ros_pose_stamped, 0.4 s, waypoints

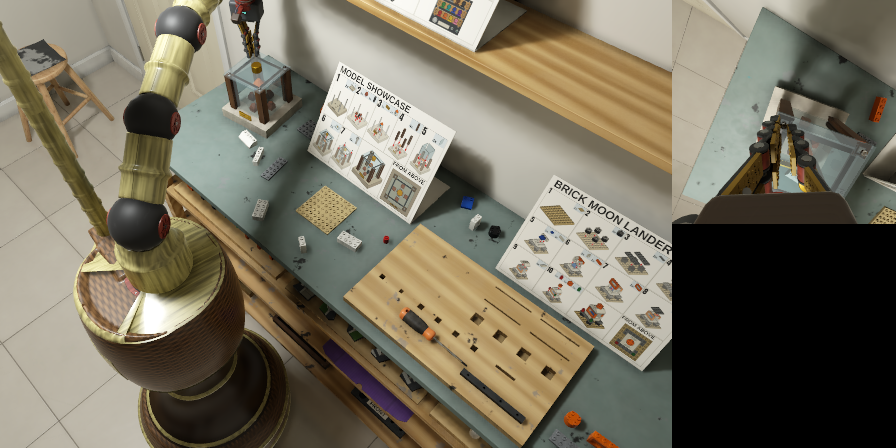R 643 521 188, 0 0 -100, 64 -77 0, 8. Base. Camera -55 -830 1298, 35 47 -81, 79 -61 -1
pose: {position: {x: 0.6428, y: 0.5211, z: 0.1876}, orientation: {x: 0.941, y: 0.339, z: 0.000, w: 0.001}}
gripper: {position: 0.0078}
base: {forward: 0.0000, left: 0.0000, turn_left: 0.000}

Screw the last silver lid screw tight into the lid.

pose: {position: {x: 0.6431, y: 0.5288, z: 0.1874}, orientation: {x: 0.988, y: -0.154, z: 0.002, w: 0.000}}
gripper: {position: 0.0000}
base: {forward: 0.0000, left: 0.0002, turn_left: 0.000}
